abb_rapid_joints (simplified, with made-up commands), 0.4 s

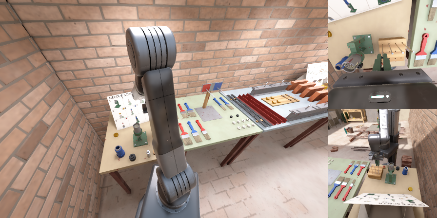R joints -37 30 100 -1 50 13, 437 200 207, 2 -1 -100, 42 -91 1, 5. Torso joints 487. Base. Camera -86 17 768, 74 14 -66, 19 -98 0
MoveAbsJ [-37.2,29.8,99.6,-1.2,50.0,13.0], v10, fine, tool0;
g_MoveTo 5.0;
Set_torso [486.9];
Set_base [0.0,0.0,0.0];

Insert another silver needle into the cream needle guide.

MoveAbsJ [-38.5,22.3,94.3,-0.8,63.2,13.9], v300, fine, tool0;
g_MoveTo 0.0;
Set_base [-0.2,-0.2,0.0];
